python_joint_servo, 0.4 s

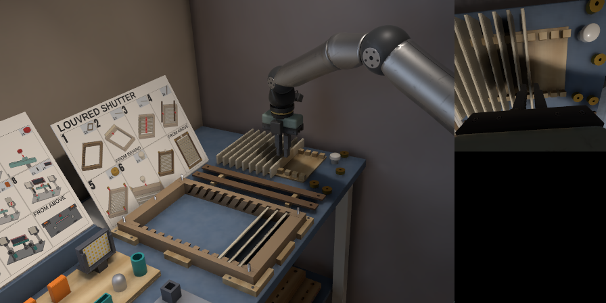R joints 16 54 -8 64 7 62 66, 665 -226 856, 0 0 -100, -100 0 0, 14. Torso joints 473. Base. Camera 118 818 1459, 52 -72 -45, -83 -55 -8
arm.servo_j([0.272, 0.948, -0.143, 1.120, 0.127, 1.081, 1.159])
arm.gripper.move(0.014)
torso.move(0.473)
base.move(0.000, 0.000, 0.000)

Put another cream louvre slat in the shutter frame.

arm.servo_j([0.278, 0.966, -0.137, 1.126, 0.135, 1.058, 1.152])
